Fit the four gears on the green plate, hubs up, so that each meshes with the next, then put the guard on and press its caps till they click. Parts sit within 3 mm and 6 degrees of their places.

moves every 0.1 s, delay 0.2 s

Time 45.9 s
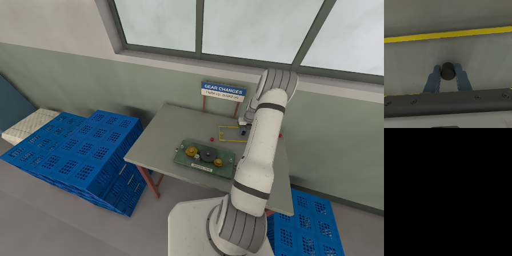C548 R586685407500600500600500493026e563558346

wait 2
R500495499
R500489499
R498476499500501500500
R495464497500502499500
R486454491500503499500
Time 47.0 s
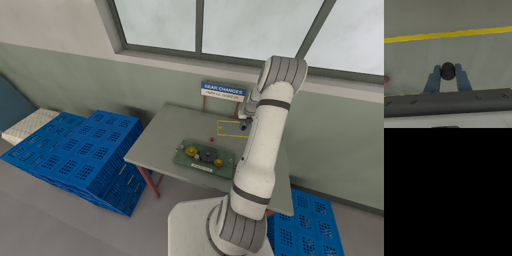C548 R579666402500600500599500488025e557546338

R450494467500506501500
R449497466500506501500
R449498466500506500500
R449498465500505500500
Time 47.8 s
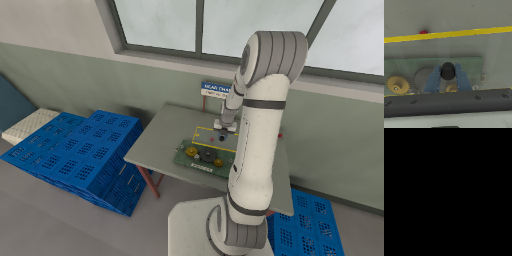C548 R539662376501600501596500473025e537528321

R458504472500503500500
R470507480
R482509488
R493506495
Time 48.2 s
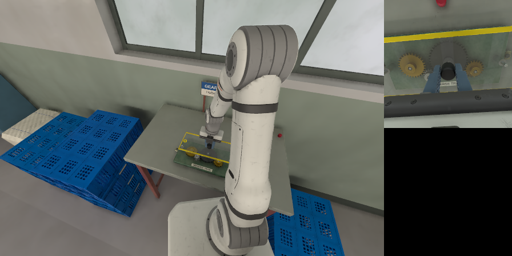C548 R521663364500600500595500468025e528525316

hold
hold
hold
hold
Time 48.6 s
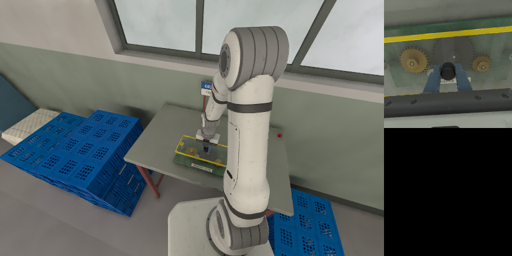C548 R518666362500600500595500468025e525526316

hold
R500499500
R500502500
R500504500
R500505500
R500504499
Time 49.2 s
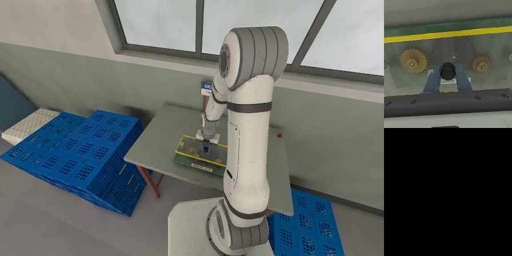C548 R518666362500600500595500468025e525526317

R500504499
R500504499
R500504500
R500504500
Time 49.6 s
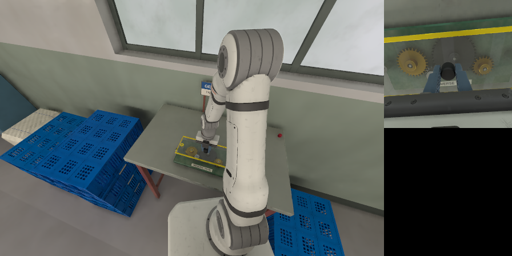C548 R518669362500600500595500468025e524527319

R500504500
R500504500
R500504500
R500503500
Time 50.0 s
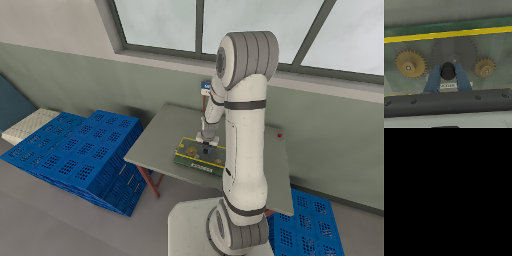C548 R518671362500600500595500468025e524529321

hold
hold
hold
R500498500500500500500
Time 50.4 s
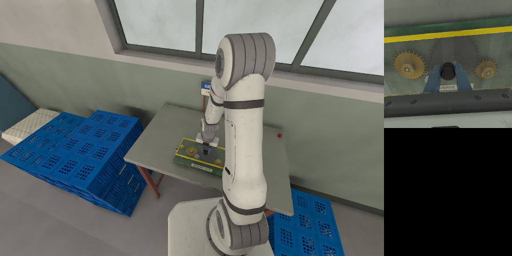C548 R518673362500600500595500468025e524530323

hold
hold
hold
R500500500500500500510
R500500500500500500509
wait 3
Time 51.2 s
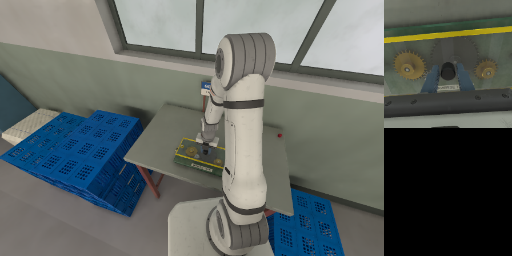C548 R518673362500600500595500468035e524530323

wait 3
R500496499
R500492499
R500486500
R502483501500500500510
R511483504
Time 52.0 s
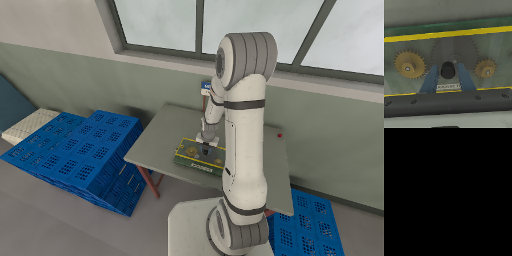C548 R518672362500600500595500468034e524529321

R523485507
R537489511
R547493515
R553497517
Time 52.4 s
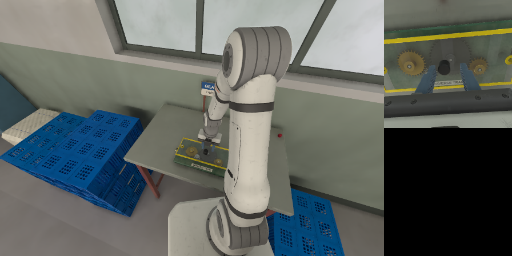C548 R522665363500600500595500468044e527526317

R554499517
R554499517
R554500517
R555500518
